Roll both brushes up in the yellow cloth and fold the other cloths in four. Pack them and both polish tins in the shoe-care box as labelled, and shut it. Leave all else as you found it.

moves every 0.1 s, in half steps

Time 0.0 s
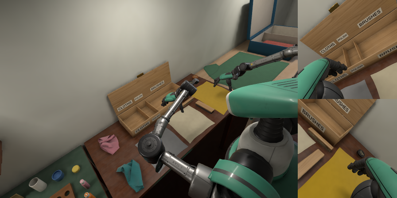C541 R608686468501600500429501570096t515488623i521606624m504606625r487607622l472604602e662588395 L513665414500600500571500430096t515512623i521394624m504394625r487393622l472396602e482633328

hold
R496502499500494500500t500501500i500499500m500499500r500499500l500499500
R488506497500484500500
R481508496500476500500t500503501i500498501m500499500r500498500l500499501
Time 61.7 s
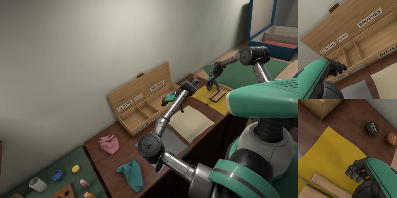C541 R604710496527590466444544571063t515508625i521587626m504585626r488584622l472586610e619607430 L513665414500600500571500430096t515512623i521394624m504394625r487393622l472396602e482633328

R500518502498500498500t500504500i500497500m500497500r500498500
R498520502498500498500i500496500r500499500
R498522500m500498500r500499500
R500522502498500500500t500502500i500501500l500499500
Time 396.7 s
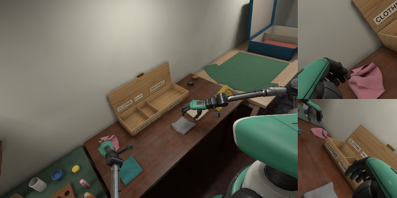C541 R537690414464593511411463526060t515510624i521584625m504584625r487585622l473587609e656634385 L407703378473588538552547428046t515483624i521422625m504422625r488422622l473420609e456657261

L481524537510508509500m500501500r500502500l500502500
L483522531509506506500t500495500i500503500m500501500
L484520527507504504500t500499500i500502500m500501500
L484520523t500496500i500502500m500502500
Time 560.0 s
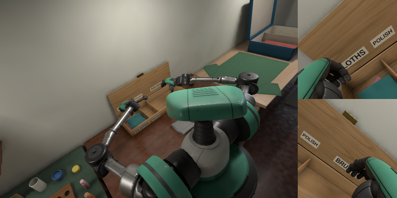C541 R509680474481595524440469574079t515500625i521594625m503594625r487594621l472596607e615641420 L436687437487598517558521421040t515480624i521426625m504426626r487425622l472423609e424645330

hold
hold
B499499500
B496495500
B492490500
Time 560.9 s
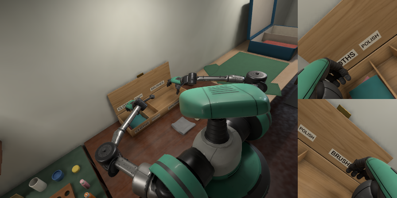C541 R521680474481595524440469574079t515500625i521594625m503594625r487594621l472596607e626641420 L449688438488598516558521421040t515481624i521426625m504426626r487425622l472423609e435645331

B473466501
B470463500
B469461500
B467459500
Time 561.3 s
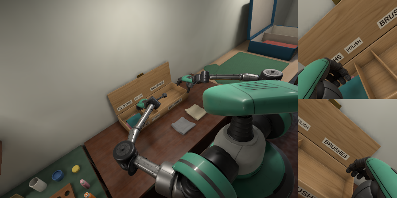C541 R541680474480595524440469574079t515500625i521594625m503594625r487594621l472596607e644641420 L468687437487598516558521422040t515481624i521426625m504426626r487425622l472423609e454645330

B466457501
B465456500
B466456500
B466458500
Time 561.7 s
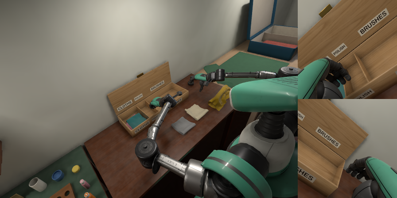C541 R561680474480595524440469574079t515500625i521594625m503594625r487594621l472596607e667641420 L488687437487598516559521422040t515481624i521426625m504426626r487425622l472423609e477645330

B468459501
B469462501
B472464500
B474468500
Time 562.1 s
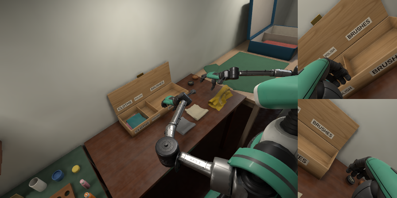C541 R583680474480595524440469574079t515500625i521594625m503594625r487594621l472596607e687641420 L511687437487598516559521422040t515481624i521426625m504426626r487425622l472423609e497645330

B478472500
B482477501
B486481500
B489486500
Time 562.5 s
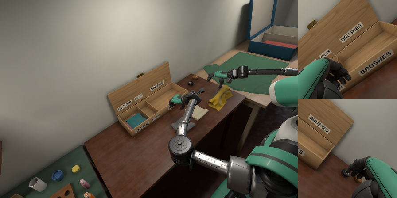C541 R595680474480595524440469574079t515500625i521594625m503594625r487594621l472596607e700641421 L522687437487598516559521422040t515481624i521426625m504426626r487425622l472423609e510645330

B493492500
hold
hold
hold
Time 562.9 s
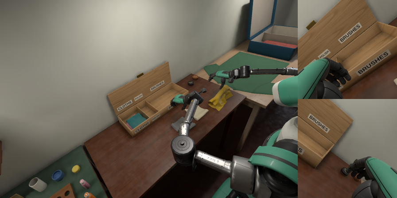C541 R596680474480595524440469574079t515500625i521594625m503594625r487594621l472596607e703641421 L524687437487598516559521422040t515481624i521426625m504426626r487425622l472423609e513645330

hold
hold
hold
hold
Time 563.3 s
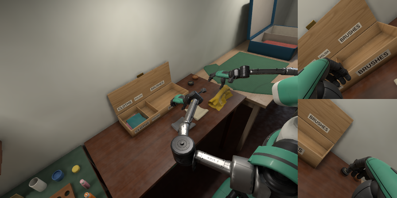C541 R596680474480595524440469574079t515500625i521594625m503594625r487594621l472596607e702641421 L524687437487598516559521422040t515481624i521426625m504426626r487425622l472423609e512645330

hold
L504508491498500498500t500502500i500499500m500499499r500498500l500499500
L508514481497500497500t500503500i500498500m500497499r500497500l500498500
L512518474495500497500t500506500i500495500m500494500r500494500l500495500
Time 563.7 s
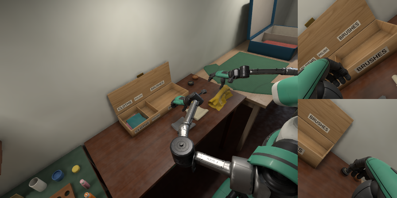C541 R596680474480595524440469574079t515500625i521594625m503594625r487594621l472596607e702641421 L525689435488598515559519422042t515482624i521425625m504425625r487424622l472422609e512646329

L514520473495500497500t500502500i500497500m500497500r500498500l500497500
L515524469493500494500t500506500i500493500m500494500r500494500l500494500
L516526467493500494500t500502500i500498500m500498500r500498500l500498500
L516526465493500494500t500507500i500493500m500493500r500493500l500493500
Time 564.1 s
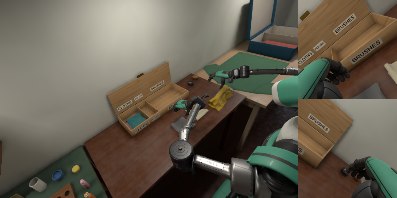C541 R596680474480595524440469574079t515500625i521594625m503594625r487594621l472596607e703641421 L528694428492599511560513421054t515487624i521419625m504419625r487418622l472416609e511648326

L517526463493500494500t500502500i500499500m500498500r500498500l501498500
L517528463493500494500t500507500i500493500m500494500r500494500l501497500
L517528463491500496500t500502500i500498500m500499500r500499500e493504484
L519528463491500494500t500507500i500493500m500493500r500493500l500496499e493502486
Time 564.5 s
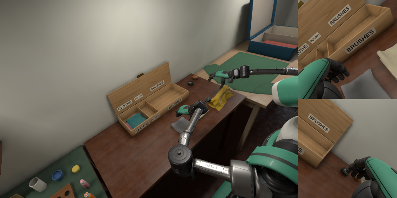C541 R596680474480595524440469574079t515500625i521594625m503594625r487594621l472596607e703641421 L532700420495600505560507420064t515493624i521413625m504414625r487413622l473412609e509650323

L518528465493500494500t500502500i500499500m500498500r500498499
L516530465493500494500t500507500i500494500m500493500r500493499l500494498
L516528467493500494500t500502500i500498500m500498500r500498500l500497499
L513528470493500494500t500507500i500493500m500493500r500493500l500494498
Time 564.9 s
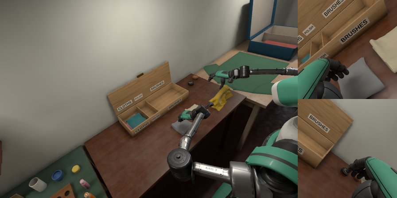C541 R596680474480595524440469574079t515500625i521594625m503594625r487594621l472596607e703641421 L536706413500600501560501420075t514498624i521408625m504408625r487407622l473407608e508652319

L512528474493500496500t500502500i500498500m500498500r500498500l500498499
L511528478495500497500t501507500i500493500m500493500r500493500l500494497
L510526482495500497500t501503500i500498500m500498500r500498500l500498499
L507524487497500497500t500507500i500493500m500493500r500493500l500494497
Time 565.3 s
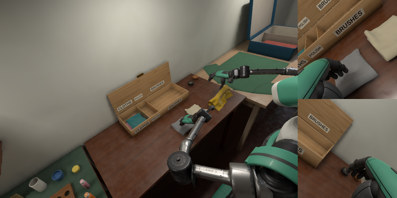C541 R596680474480595524440469574079t515500625i521594625m503594625r487594621l472596607e702641421 L538712409502600497560496420087t515504624i521402625m504403625r487402622l472402605e508655317

L504524493497500497500t500507499m500492500r501493500l500495498
L501524496t500506499i500495499l500495498
L500522498498500498500i500497499r500496500
L500522500
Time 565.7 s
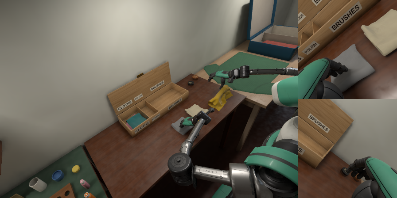C541 R596680474480595524440469574079t515500625i521594625m503594625r487594621l472596607e702641421 L538716408504600496560494420096t515511624i521399626m504395625r488395622l472397603e508657317

L500522500498500500500e503502505
L500518500498500500500
L500512500
hold
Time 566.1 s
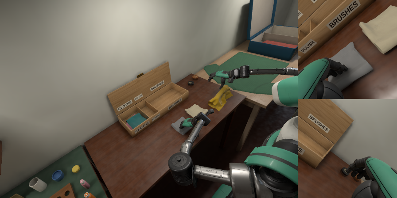C541 R596680474480595524440469574079t515500625i521594625m503594625r487594621l472596607e702641421 L538720408504600495560494420096t515511623i521397625m503395625r487394622l472397603e509657318

L503508497
L506506493
L509506486m501500501
L515506479
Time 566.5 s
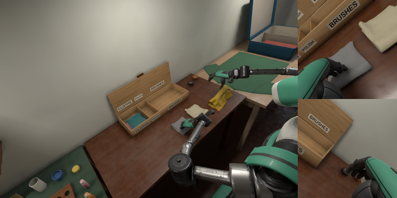C541 R596680474480595524440469574079t515500625i521594625m503594625r487594621l472596607e702641421 L539720407503600496560495420096t515511623i521396625m504391625r487394622l472397603e509658317

L520506474498500500500i500498499
L523506470500500500500m501505501
L524506468
L521506470500500500500i500497499m500506501
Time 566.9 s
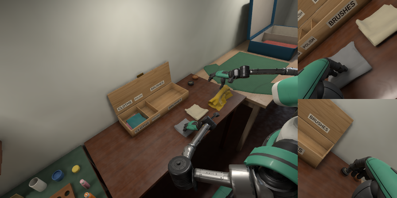C541 R596680474480595524440469574079t515500625i521594625m503594625r487594621l472596607e702641421 L544720402502600497560496420096t515511623i521398625m505392625r487394622l472397603e508659315

L520506474502500500500i500496499
L516508477503500503500i500495499m500506502
L513510480507500506500
L512514482514500511500i500501500m500506501e500508490
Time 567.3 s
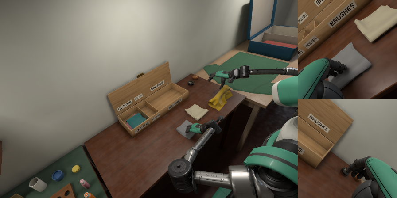C541 R596680474480595524440469574079t515500625i521594625m503594625r487594621l472596607e702641421 L546721398498600502560503420096t515511623i521394624m504393625r487394622l472397603e508660312

L515518481519500515500e502514490
L515522481525500518500e505522489
L514524483528500521500e509530490
L512524482530500521500i500496499e512532491
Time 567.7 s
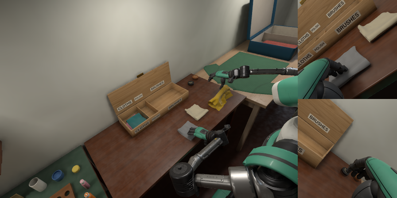C541 R596680474480595524440469574079t515500625i521594625m503594625r487594621l472596607e703641421 L548725396484597521558526423096t515511623i521398625m504396625r487394622l472397603e509664310

L512524482532500522500e513534495
L512524484532500522500i500496499
L514524485530500521500m499502501
L514522485526500520500i500499500
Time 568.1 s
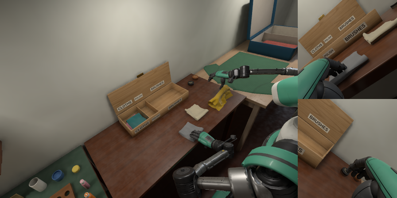C541 R596680474480595524440469574079t515500625i521594625m503594625r487594621l472596607e702641421 L550728394471588538553548430096t515511623i521394624m504395625r487394622l472397603e512671310

L514518485523500517500i500501500
L511514486518500512500
L511512486512500509500
L512508484507500506500m501504500
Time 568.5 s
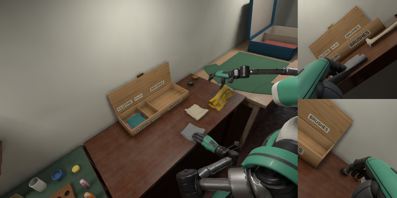C541 R596680474480595524440469574079t515500625i521594625m503594625r487594621l472596607e702641421 L552731391462578550547563438096t515511623i521396625m503395626r487394622l472397603e515676310

L512506482
L512504482500500500500e504504501
L515504481500500500500e504502501
L515504481
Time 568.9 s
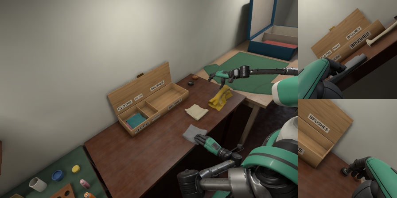C541 R596680474480595524440469574079t515500625i521594625m503594625r487594621l472596607e703641421 L555731388461577551546564439096t515511623i521396625m504395625r487394622l472397603e516677310

L514502483i500498499m500503500
L512502484m500502500
L509504488500500500500
Li501498499
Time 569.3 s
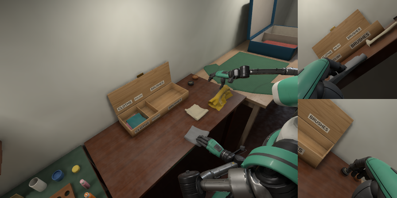C541 R596680474480595524440469574079t515500625i521594625m503594625r487594621l472596607e702641421 L557731385461576552546565439096t515511623i521396625m504395625r487394622l472397603e517679309

hold
L500502498i501498499m500502501
hold
L500500498
L500494500498496500500i500498499
L501488504498494500500
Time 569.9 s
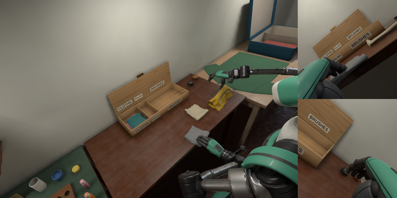C541 R596680474480595524440469574079t515500625i521594625m503594625r487594621l472596607e702641421 L557731385461576551546565439096t515511623i522396625m504395626r487394622l472397603e517679309

L501480506500492500500
L500474508500490500500i500497499m500499500
L498476508500490500500i500497499e509512498
L498482510500492500500m500498499e508514494
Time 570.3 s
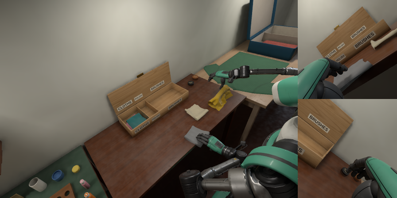C541 R596680474480595524440469574079t515500625i521594625m503594625r487594621l472596607e702641421 L557726387458577548550564442096t515511623i521397625m504396626r487394622l472397603e518680310

L491492510
L488496516
L483500521500500500500
L480500526i500499499
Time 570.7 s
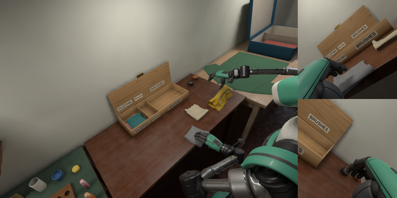C541 R596680474480595524440469574079t515500625i521594625m503594625r487594621l472596607e703641421 L554725390457577548551564443096t515511623i521397625m504395625r487394622l472397603e519681310

L477500528
L477500530m500501500r500501500
L479500528
L480498524i500497499
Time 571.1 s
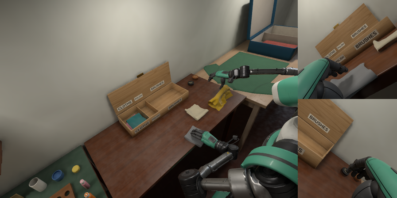C541 R596680474480595524440469574079t515500625i521594625m503594625r487594621l472596607e703641421 L550725396457577548551564443096t515511623i521400626m504395625r487395622l472397603e518679311

L486498517t500499500i500496499e496490507
L489500512
hold
L500500502
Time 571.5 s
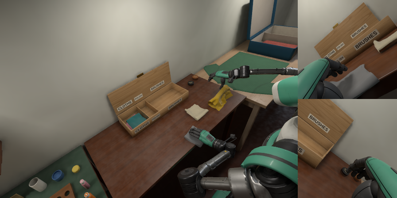C541 R596680474480595524440469574079t515500625i521594625m503594625r487594621l472596607e702641421 L548725398457577548551564443096t515510623i521396625m504395625r487395622l472397603e517678312

hold
Lt500499500i500501500m500501500r500501500l500501501
hold
L500498498t500496501i500502500r500504500l500503502
L502496498t500498501i500502500m500503500
